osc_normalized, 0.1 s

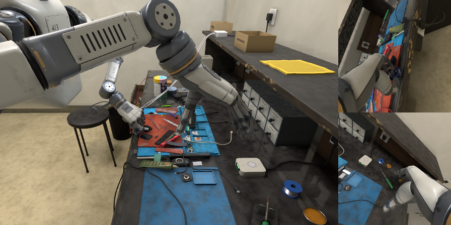R 481 -271 283, 0 0 -100, 100 0 0, 96, tips 15 -12 123, 21 106 124, 4 106 125, -13 107 122, -28 104 102. L 278 141 9, 35 16 -92, -68 72 -13, 14, tips 17 -27 106, 18 -66 107, 6 -45 64, -10 -42 57, -22 -41 53. Camera 389 -630 506, 2 89 -46, 100 -2 1

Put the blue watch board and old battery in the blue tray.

[0.000, 0.000, 0.000, 0.000, 0.000, 0.000, -1.00, 0.000, 0.000, 0.000, 0.000, 0.000, 0.000, 0.000, 0.000, 0.000, 0.000, 0.000, 0.000, 0.000, 0.000, 0.000, 0.013, 0.007, 0.031, 0.000, 0.000, 0.000, 1.00, 0.000, 0.000, 0.000, 0.000, 0.000, 0.000, 0.000, 0.000, 0.000, 0.000, 0.000, 0.000, 0.000, 0.000, 0.000]
